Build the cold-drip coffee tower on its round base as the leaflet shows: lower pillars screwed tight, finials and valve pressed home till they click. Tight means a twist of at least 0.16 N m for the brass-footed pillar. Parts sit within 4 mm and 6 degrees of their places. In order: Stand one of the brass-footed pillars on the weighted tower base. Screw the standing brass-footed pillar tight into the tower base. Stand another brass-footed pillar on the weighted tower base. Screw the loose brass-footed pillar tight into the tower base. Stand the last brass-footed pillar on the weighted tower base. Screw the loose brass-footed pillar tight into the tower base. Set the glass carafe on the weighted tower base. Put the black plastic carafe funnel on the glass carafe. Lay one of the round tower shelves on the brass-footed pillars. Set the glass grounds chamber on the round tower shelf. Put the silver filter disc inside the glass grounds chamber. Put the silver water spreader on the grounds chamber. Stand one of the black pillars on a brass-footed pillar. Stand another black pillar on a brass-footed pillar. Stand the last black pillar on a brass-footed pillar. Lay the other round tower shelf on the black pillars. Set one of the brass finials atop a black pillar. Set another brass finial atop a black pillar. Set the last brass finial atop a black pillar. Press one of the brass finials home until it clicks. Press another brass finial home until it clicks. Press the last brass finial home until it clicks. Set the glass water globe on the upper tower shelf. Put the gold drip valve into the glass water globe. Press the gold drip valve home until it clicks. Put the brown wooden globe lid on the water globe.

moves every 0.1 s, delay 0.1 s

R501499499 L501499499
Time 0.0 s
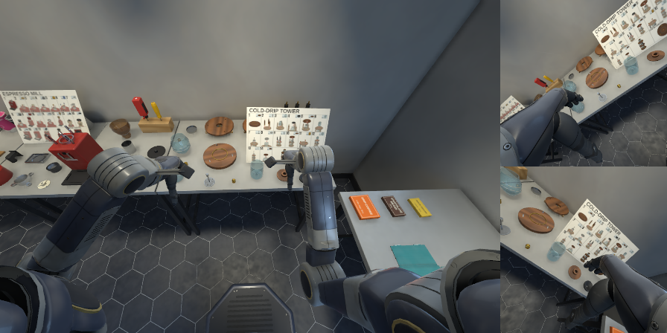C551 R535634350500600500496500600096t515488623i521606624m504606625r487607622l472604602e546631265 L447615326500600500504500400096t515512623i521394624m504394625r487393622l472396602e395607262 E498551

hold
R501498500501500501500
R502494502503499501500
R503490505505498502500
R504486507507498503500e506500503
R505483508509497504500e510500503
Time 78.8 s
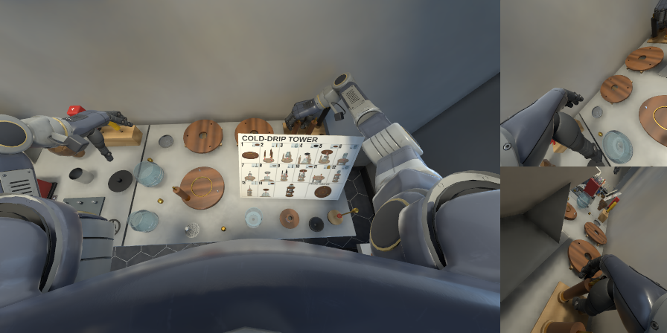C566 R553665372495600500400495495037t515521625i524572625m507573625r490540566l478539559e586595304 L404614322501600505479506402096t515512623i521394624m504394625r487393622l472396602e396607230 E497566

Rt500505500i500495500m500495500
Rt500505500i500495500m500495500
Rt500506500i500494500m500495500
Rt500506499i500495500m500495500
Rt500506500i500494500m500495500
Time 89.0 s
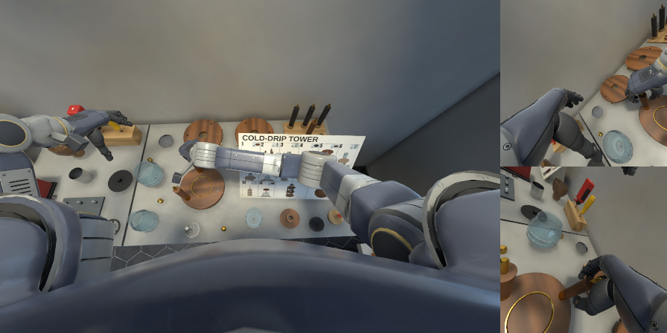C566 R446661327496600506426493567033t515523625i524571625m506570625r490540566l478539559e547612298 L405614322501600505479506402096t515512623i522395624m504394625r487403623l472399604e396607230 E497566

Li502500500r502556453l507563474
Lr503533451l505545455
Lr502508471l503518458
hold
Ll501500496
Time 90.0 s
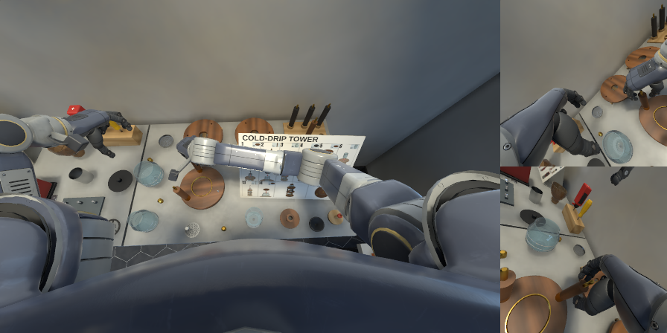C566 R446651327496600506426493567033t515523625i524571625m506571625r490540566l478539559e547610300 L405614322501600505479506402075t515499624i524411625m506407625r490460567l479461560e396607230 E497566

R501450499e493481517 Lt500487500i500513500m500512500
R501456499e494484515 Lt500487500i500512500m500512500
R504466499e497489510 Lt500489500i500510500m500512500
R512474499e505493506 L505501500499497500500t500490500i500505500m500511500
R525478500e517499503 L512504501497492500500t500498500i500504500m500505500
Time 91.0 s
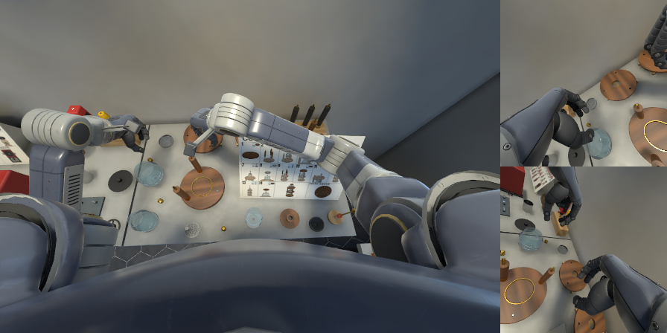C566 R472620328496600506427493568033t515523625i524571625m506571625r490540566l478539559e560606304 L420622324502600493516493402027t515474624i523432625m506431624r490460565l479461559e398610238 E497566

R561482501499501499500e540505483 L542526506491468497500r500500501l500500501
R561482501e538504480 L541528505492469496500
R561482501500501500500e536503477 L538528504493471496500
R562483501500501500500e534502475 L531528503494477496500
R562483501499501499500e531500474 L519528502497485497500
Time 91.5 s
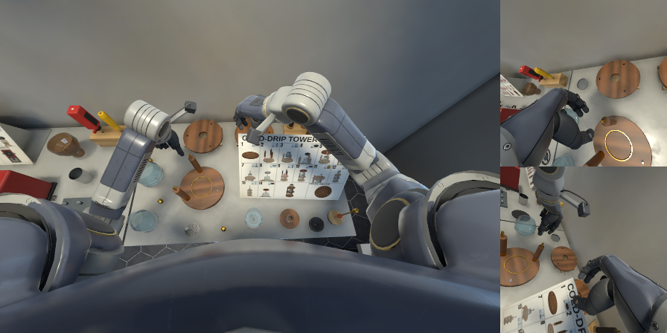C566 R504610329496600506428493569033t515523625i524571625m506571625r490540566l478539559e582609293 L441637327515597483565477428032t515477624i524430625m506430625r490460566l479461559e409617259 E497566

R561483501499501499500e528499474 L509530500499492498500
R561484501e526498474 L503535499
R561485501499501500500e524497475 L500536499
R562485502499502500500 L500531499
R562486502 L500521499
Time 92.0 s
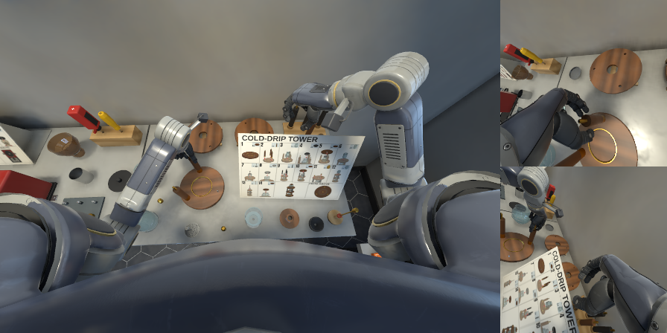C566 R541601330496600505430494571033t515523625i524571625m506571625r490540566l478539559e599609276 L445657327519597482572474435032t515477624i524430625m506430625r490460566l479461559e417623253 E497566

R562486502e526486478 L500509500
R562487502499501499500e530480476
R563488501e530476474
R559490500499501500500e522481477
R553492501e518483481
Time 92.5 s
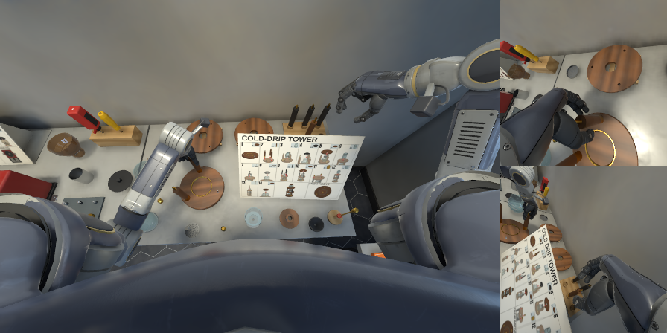C566 R574594331496600504431495572033t515523625i524571625m506571625r490540566l478539559e612600263 L445659328519597483572474435032t515477624i524430625m506430625r490460566l479461559e418623252 E497566

R543496501500501500500e515484483
R530501500e508491487 L499500499
R518503499
R507502499
R500500499500501499500
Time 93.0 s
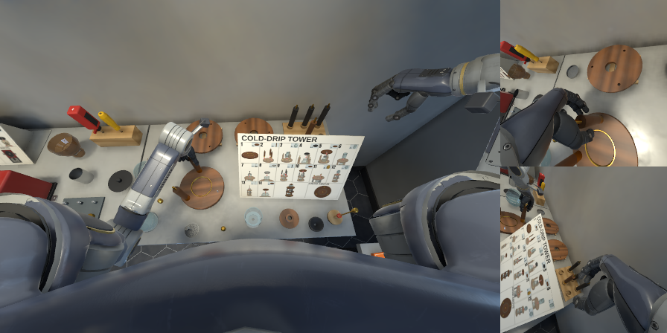C566 R589594332496600504432494573033t515523625i524571625m506571625r490540566l478539559e616596257 L445659328519597483572474435032t515477624i524430625m506430625r490460566l479461559e417623252 E497566

hold
R499499499
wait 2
R498499499 L499499498
R497499499
hold
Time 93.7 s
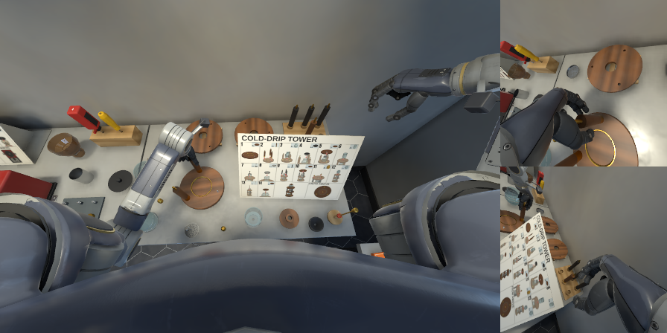C566 R589594332497600504432495573033t515523625i524571625m506571625r490540566l478539559e616596257 L445659327519597483572474435032t515477624i524430625m506430625r490460566l479461559e418623252 E497566

hold
hold
L499500499t500494500i500505500m500505500
L499500500500501500500
L499500500500502500500i500505500m500505500
L499500499500503500500t500499500i500501500m500501500
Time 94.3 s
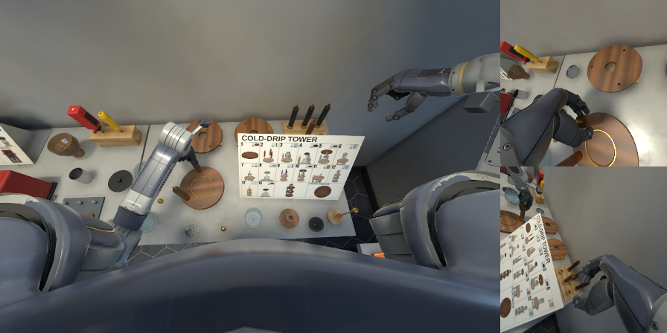C566 R589594332497600504432495573033t515523625i524571625m506571625r490540566l478539559e616596257 L445659328519597482571474434023t515472625i524434625m506434625r490460566l479461559e417623252 E497566

L499500499500506500500t500495499i500502500m500502499r500500499
L500499499500512500500t501492498i500503499m500503498r500500497l500500497
L501499500500529500500l501500497e479490496
L501499500500547500500t500492498i499504499m500504499r500500497
L501499500500555500500r500500497l501499498e461476499
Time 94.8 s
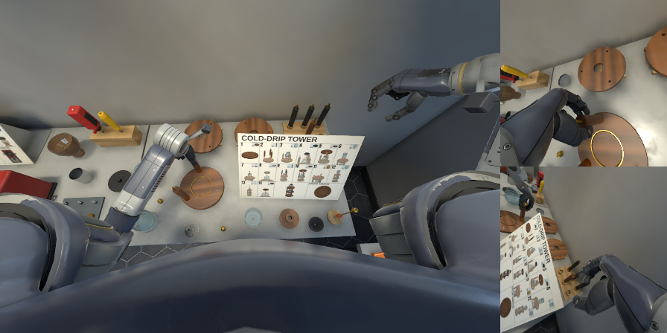C566 R589594332497600504432495573033t515523625i524571625m506571625r490540566l478539559e616596257 L445659328509596475536474411020t516470624i524436625m506435625r490460563l479461557e409619250 E497566

L502499500500557499500t499491498i499504499m500505499l500500498
L502500499500557499500t499490498r500500497l500500498
L502500498500557499500t499489497i500504499r500500497l500500498
L502499497500557499500l500499498
L502499497500557499500m501505498r500499497l500499498
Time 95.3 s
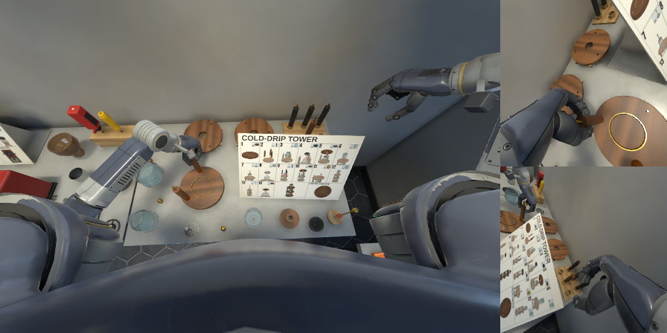C566 R589594332497600504432495573033t515523625i524571625m506571625r490540566l478539559e616596257 L445659327483596480439473425019t516470624i524436625m506435625r491460559l479460554e392603256 E497566

L501500497500557499500
L501500497500557499500
L501499496500557500500t498490497i499504499r499499499l500499499
L500499496500557500500e503482534
L500499496500557500500e506483534
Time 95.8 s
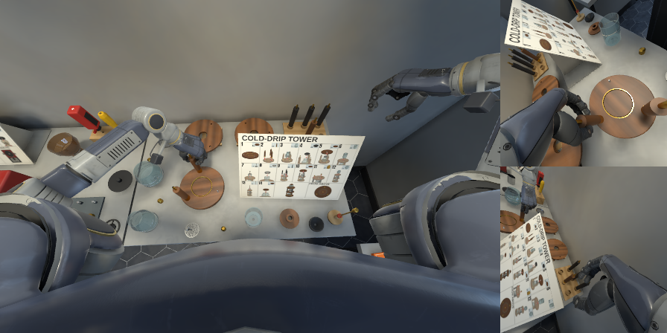C566 R589594332497600504432495573033t515523625i524571625m506571625r490540566l478539559e616596257 L445659327474596505405474518019t515470624i524437625m506435625r490458557l478459552e389592272 E497566

L499499497500557500500t500490497r500499499l500500499e509484533
L499499497500557500500
L499499497500557500500
L498499497500557500500e511483528
L498499498500557500500
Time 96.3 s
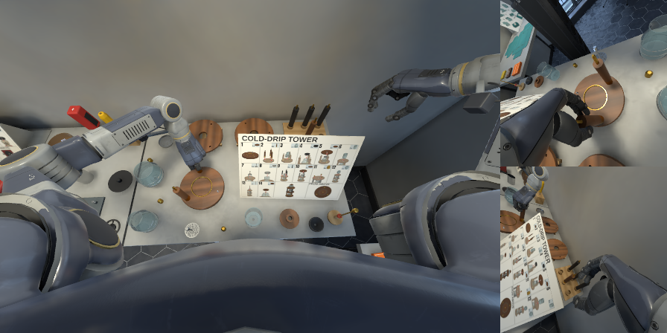C566 R589594332497600504432495573033t515523625i524571625m506571625r490540566l478539559e616596257 L445659327492597525470474592019t516471624i524437625m506436625r490458556l478459551e394584287 E497566

L498499499500557501500
L498499499500555501500e509484518
L498499499500547500500
L498499499500536500500
L499499499501520500500
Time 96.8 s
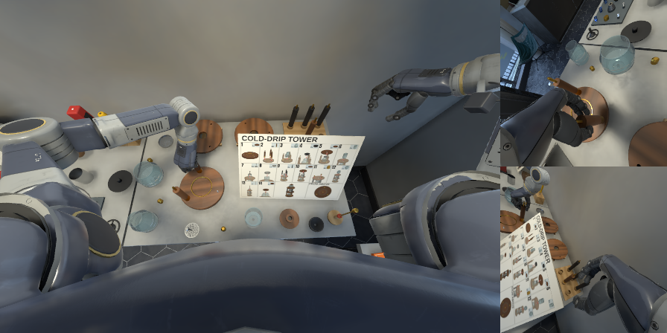C566 R589594332497600504432495573033t515523625i524571625m506571625r490540566l478539559e616596257 L445659327515597521555474580019t516471624i524437625m507436625r490458556l478459551e398577295 E497566

hold
L500499498
hold
Lt498492498i499502499m500504499
L500499498500499500500t499497500i500501500m500501500
L500499498500497500500t500501500i500499500m500499500
L500499498500493500500t500502500i500498500m500497500
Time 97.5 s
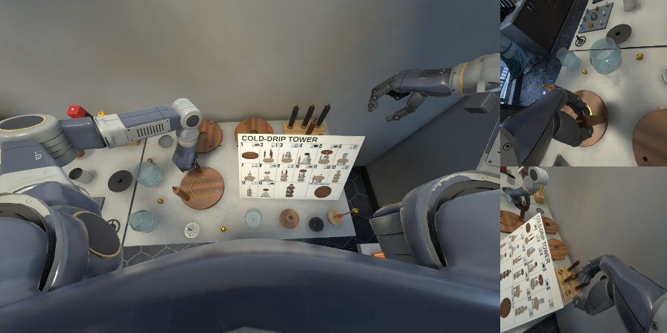C566 R589594332497600504432495573033t515523625i524571625m506571625r490540566l478539559e616596257 L445659327515597520559474577020t516472625i524436625m507436625r490458556l478459551e398576295 E497566

L500499498500487500500t500503500i500497500m500496500
L501499498501471500500i500497500e498507495
L501500499501454500500t500502500
L501500499500447500500e494515486
L502500499500446499500i500499500r500500503l500501503
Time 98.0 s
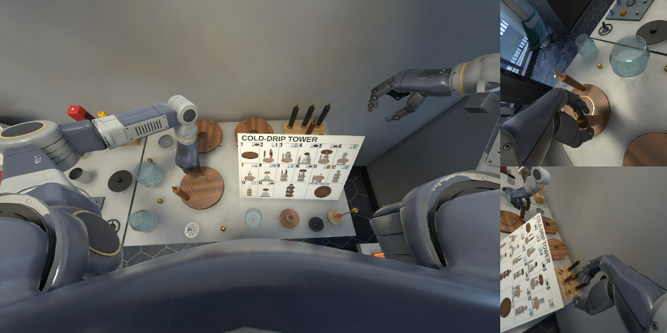C566 R589594332497600504432495573033t515523625i524571625m506571625r490540566l478539559e616596257 L445659327503597526511474596028t516475625i524433625m507432625r490458556l478459551e396581291 E497566

L502500500501446499500t499500500i500499500r500501504e491515479
L502499500500445500500t499500500i500499500m500499500r500503504l501502506
L501499500500445500500r500501505e490513476
L501500501500446500500l500500503
L501499502501446500500i500499500r500500504l500500502
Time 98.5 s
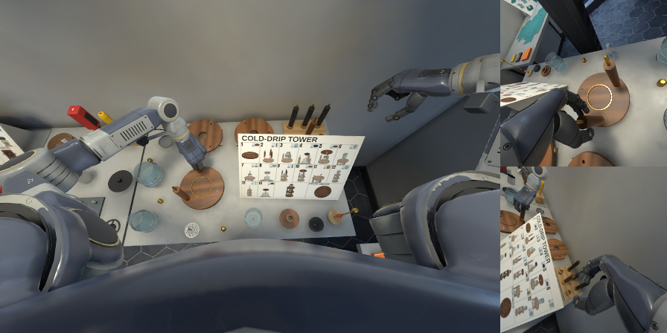C566 R589594332497600504432495573033t515523625i524571625m506571625r490540566l478539559e616596257 L445659327479597516423474559029t515475625i524431625m507431625r490460562l479461557e391589278 E497566

L501499501501446500500r500500502l500500502e493513470
L500500501500446500500r500500502l501501502
L499500501500445500500r500500502
L499500501500445500500
L499499501500446500500
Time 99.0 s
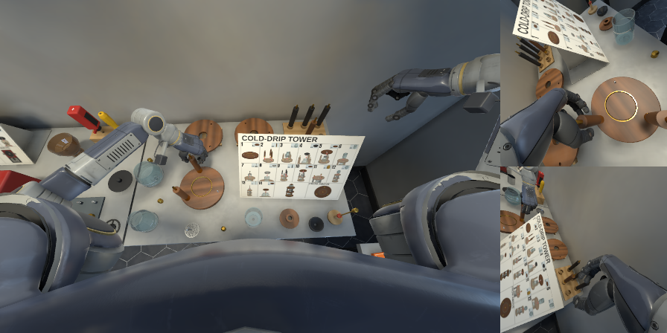C566 R589594332497600504432495573033t515523625i524571625m506571625r490540566l478539559e616596257 L445659327475596490410474465030t515476625i524431625m507431625r490460566l479461559e389598262 E497566

L499499501500446500500
L498499501501445500500e515523480
L497500500501445500500
L497500499500446500500
L498500499500446500500
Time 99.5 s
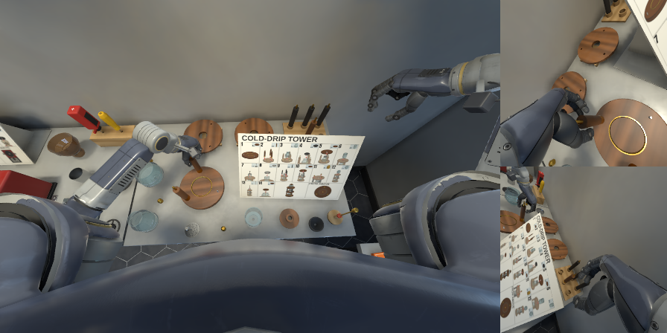C566 R589594332497600504432495573033t515523625i524571625m506571625r490540566l478539559e616596257 L445659328496597475483475405030t515476625i524430625m507431625r490460566l479461559e399611251 E497566

L497500499499445501500e534526500
L497500498499445501500
L498501497499449501500e533519509
L499501496499468500500
hold
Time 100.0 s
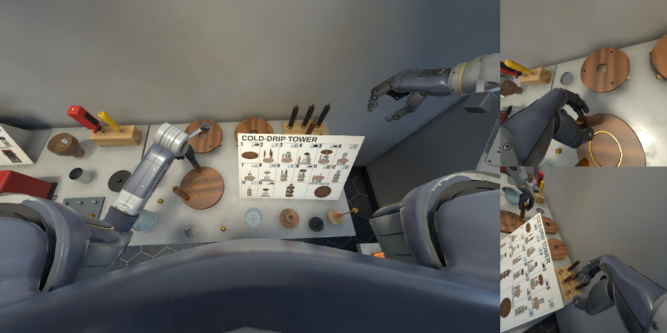C566 R589594332497600504432495573033t515523625i524571625m506571625r490540566l478539559e616596257 L445659328519597482569474432030t515476625i524430625m507431625r490460566l479461559e416622252 E497566

hold
L499500498500500501500
hold
hold
L500500499500501500500t500495500i500503500m500504500
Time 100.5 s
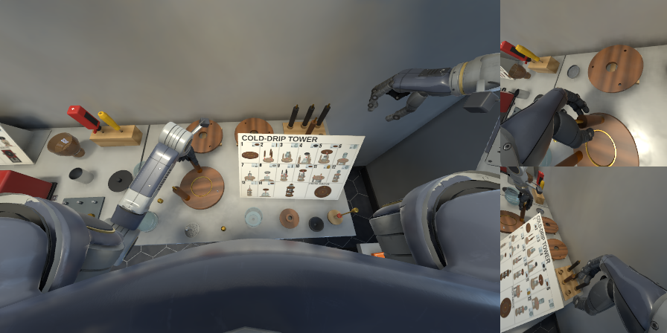C566 R589594332497600504432495573033t515523625i524571625m506571625r490540566l478539559e616596257 L445659327519597483572474435030t515476625i524430625m507431625r490460566l479461559e416622253 E497566

Lt500494500i500504500m500505500
L499500499500502500500t500494500i500504500
L499500499500503500500i500504500m500504500
L499500499500506500500t500497499i499500500m500501500
L500500500500512500500t500492498i499502500m500503499r500500498l500499499
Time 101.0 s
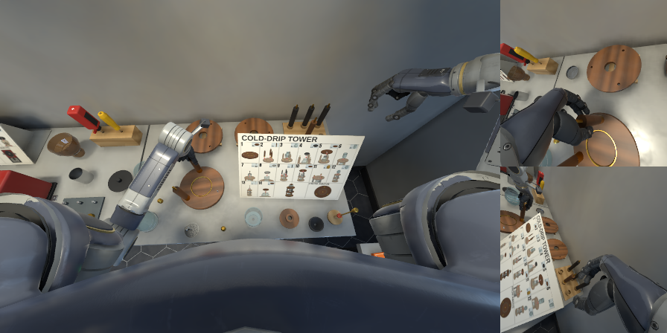C566 R589594332497600504432495573033t515523625i524571625m506571625r490540566l478539559e616596257 L445659327518597482570475433022t515471625i524435625m507435625r490460566l479461559e416622252 E497566

L501500500500529499500t501488496i499503499m499504498r500500497l501500497e479489497
L501500500500547499500
L501499500500555500500t500488497i500505499m500507498r500500497l501500497
L502499500500557500500r500500497l500500497
L502499499500557499500t498489497e465467510
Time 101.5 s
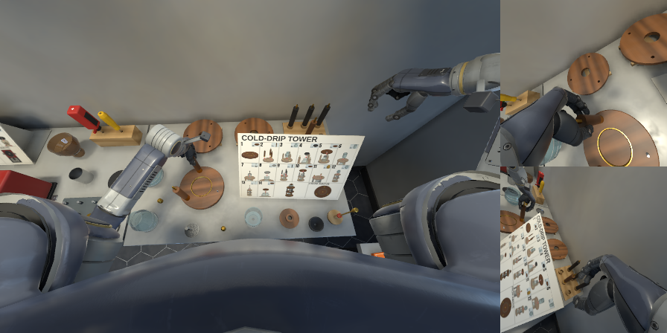C566 R589594332497600504432495573033t515523625i524571625m506571625r490540566l478539559e616596258 L445659328501596474506474404019t517470624i524436625m506435625r490460562l479461556e400612252 E497566

L502499498500557499500r500500497l500500498
L502499498500557499500l500499498
L502499497500557499500t498488497r500499497l500499498
L502499497500557499500
L501499497500557499500
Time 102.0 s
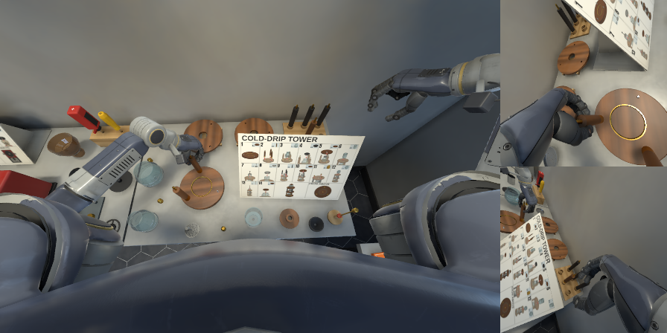C566 R589594332497600504432495573033t515523625i524571625m506571625r490540566l478539559e616596257 L445659327477596486419474448019t516470625i524436625m506435626r490459558l479460553e388596263 E497566

L501499497500557499500r499499498l500499499
L501499497500558500500
L500499496500558500500e507485534
L500499496500557500500t498490497i499503499m500506498r500498499l500499499e509484533
L499499497500557500500i499502499m500505498e511484532
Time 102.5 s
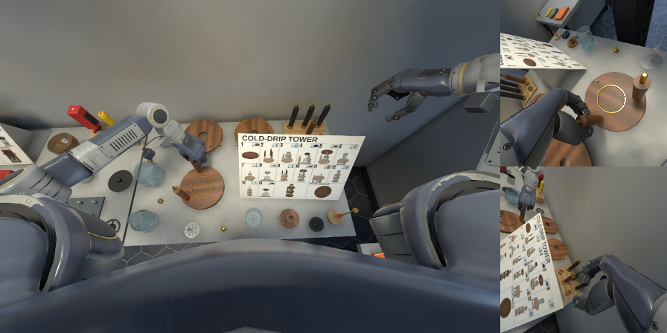C566 R589594332497600504432495573033t515523625i524571625m506571625r490540566l478539559e616596257 L445659327476597510411474538019t516470625i524436625m506435626r490458556l478459551e390589276 E497566

L499499497500557500500t498491497
L498499497500557500500t498490497
L498499498500557501500t498488496i500503499e512485524
L498499498500557501500m500506497
L498499499500556501500e509484518
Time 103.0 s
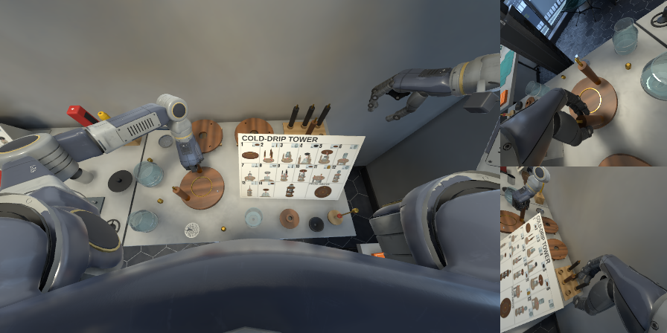C566 R589594332497600504432495573033t515523625i524571625m506571625r490540566l478539559e616596257 L445659327500597526501474597019t516470624i524436625m506435625r490457556l478458551e396580292 E497566

L498499499500549500500
L499498499500538500500e504486510
L500498498500522500500
hold
hold
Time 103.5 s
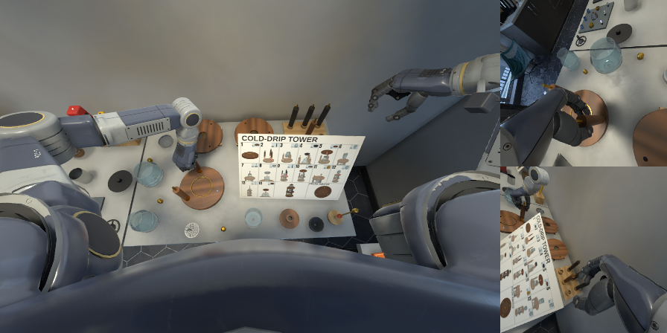C566 R589594332497600504432495573033t515523625i524571625m506571625r490540566l478539559e616596257 L445659327517597519561475575019t516470624i524436625m507435625r490457556l478458551e398575296 E497566

L500499497501499501500t498491498m499505499
L500499497501497500500t499497500i500501500m500502500
L500499497501494500500t500501500i500499500m500499500
L500499498501487500500t500502500i500497500m501497500
L501500498501470500500t500503500i500496500m500496500
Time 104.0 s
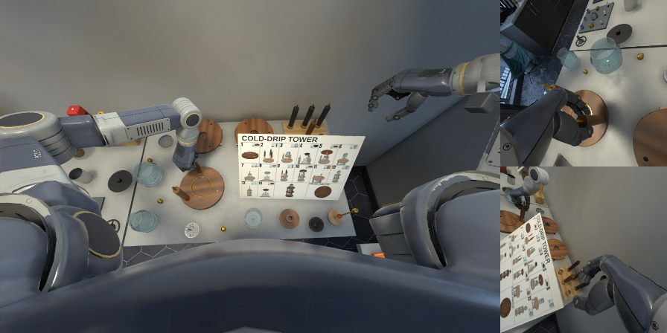C566 R589594332497600504432495573033t515523625i524571625m506571625r490540566l478539559e616596257 L445659326515597521556475579022t516472625i524435625m507435625r490457556l478458551e398576295 E497566

L501500498500454500500t500502499m500496500e496514490
L501500499500446500500i500499500
L501500500500445500500
L502500499500445500500t500501500r500501501l500501501e490514480
L502499499501446500500i500499500r500501502
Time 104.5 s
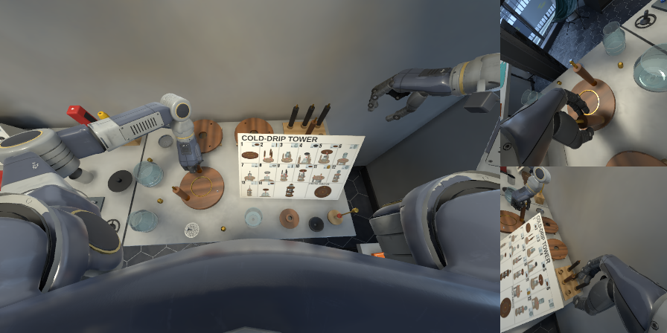C566 R589594332497600504432495573033t515523625i524571625m506571625r490540566l478539559e616596257 L445659327493597524474475593028t515474624i524432625m507431625r490457556l478458551e394584287 E497566

L502499500501446500500r500502506l501502505
L501500501500445500500r500501504l501501504e490513473
L501500501500445500500r500503504l500500505
L501499502500445500500i499500500r500502504l500501504
L500499502501445500500l501501504e494513470
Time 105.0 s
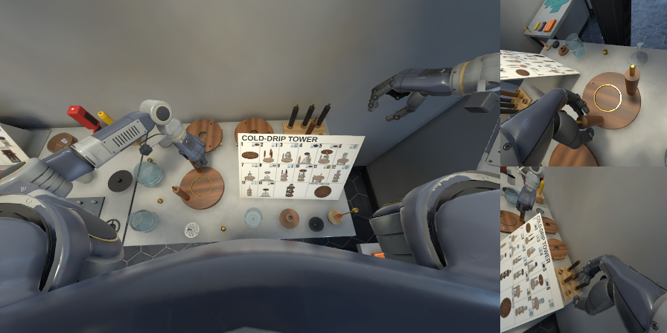C566 R589594332497600504432495573033t515523625i524571625m506571625r490540566l478539559e616596257 L446659327475597506407474525029t515475624i524431625m507431625r490460562l478460556e389592272 E497566

L499500501501446500500
L499500500500446500500r500499502
L499499501500445500500
L499499501500445500500
L498500501500445500500
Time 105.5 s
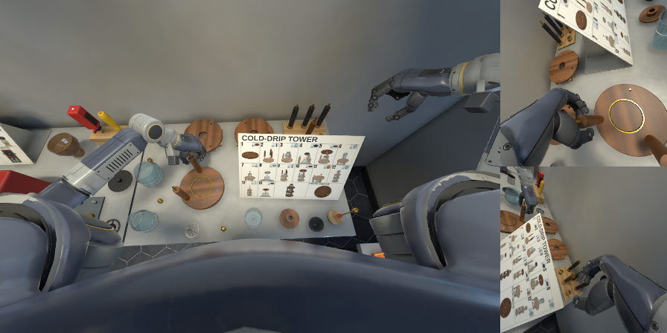C566 R589594332497600504432495573033t515523625i524571625m506571625r490540566l478539559e616596257 L445659328481596482431474433029t515475624i523431625m507431625r490460565l479461559e390601257 E497566

L497500500500445500500e520526484
L497499500500445500500
L497500499500445501500
L497500498500445501500
L498500497500445501500e535524505
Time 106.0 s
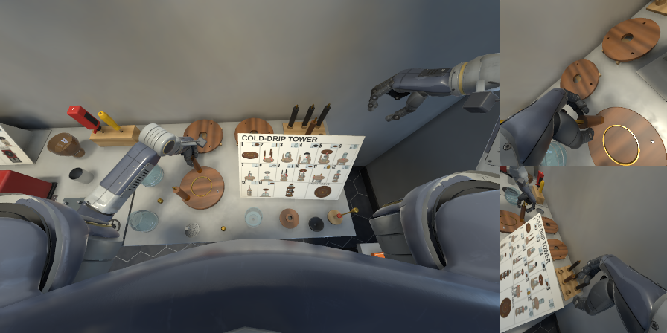C566 R589594332497600504432495573033t515523625i524571625m506571625r490540566l478539559e616596257 L445659328507597475522474406029t515475624i523431625m507431625r490460566l479461559e405616251 E497566

L498501497499449501500
L498501497499468500500
L499501497499489500500
hold
hold
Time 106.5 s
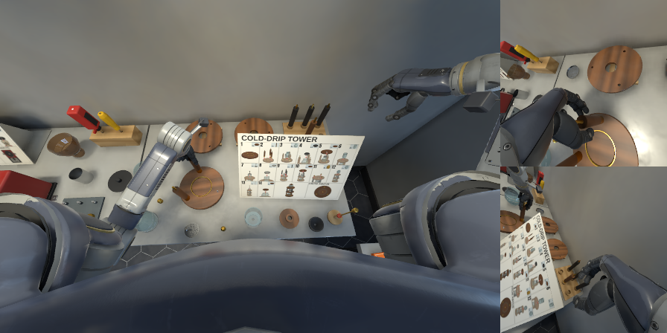C566 R589594332497600504432495573033t515523625i524571625m506571625r490540566l478539559e616596257 L445659328520597483571474435029t515475624i523431625m507431625r490460566l479461559e414622253 E497566

Lt500497500i500503500m500504500
L500500499500501500500t500496500i500504500m500505500
L500500499500502500500
L500500499500503500500t500496500i500504500m500504500
L500500499500506500500t499500500i500499500m500501500
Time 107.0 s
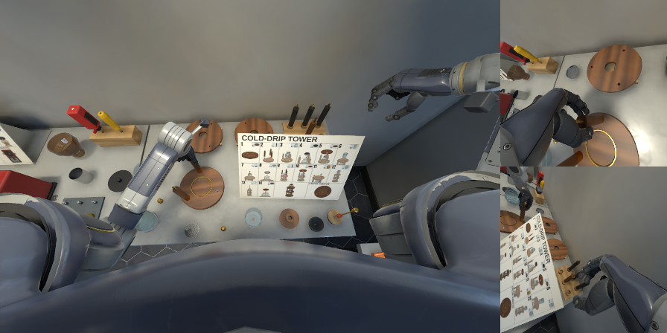C566 R589594332497600504432495573033t515523625i524571625m506571625r490540566l478539559e616596257 L445659327519597482570474434023t515472624i523434625m507435625r490460566l479461559e414621253 E497566

L500500499500512500500t500496499i500501500m499502499r500500499l500500499
L501499500500529500500t500492498i500503499m499504498r500500497l500500497e479488497
L502499500500547500500t500491498
L502499500500556499500t500494499i500502500r500500497e462473499
L502500499500557499500t500493498i499503499m500505498r500500497l501499498
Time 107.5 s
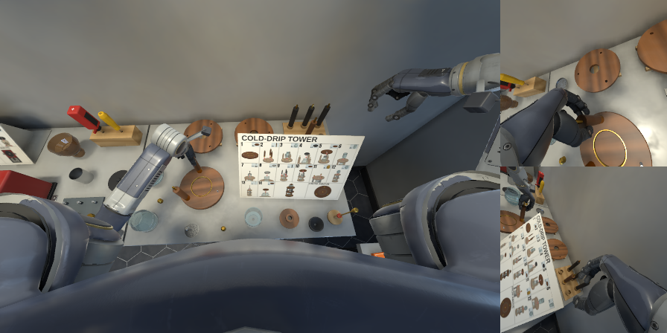C566 R589594332497600504432495573033t515523625i524571625m506571625r490540566l478539559e616596257 L445659328506596475526474407020t516471624i524435625m506435625r490460563l479461557e402614252 E497566

L502500498500557499500t500491498i499504499l501499498
L503499498500557499500t499490497m500506498r500500497l501499498
L502499497500557499500r500500497l500500498
L502499497500556499500l500500498
L502499497500556499500r500499498l500500498
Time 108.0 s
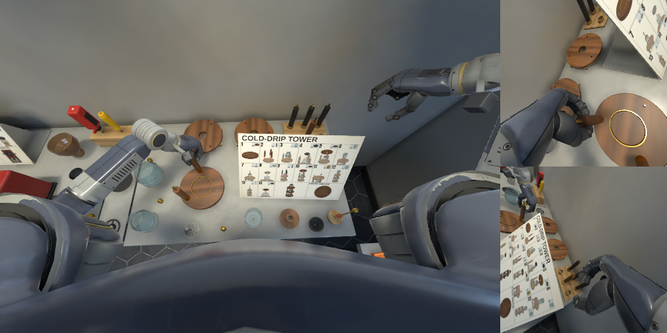C566 R589594332497600504432495573033t515523625i524571625m506571625r490540566l478539559e616596257 L445659327481596481431473433020t516470624i523436625m505435625r490460559l479460554e389597260 E497566

L501499496500557500500
L501499496500558500500
L500499496500557499500m501506498r499499499l500499499e505485533
L500499496500557499500e507485532
L499499496500557500500e511486533
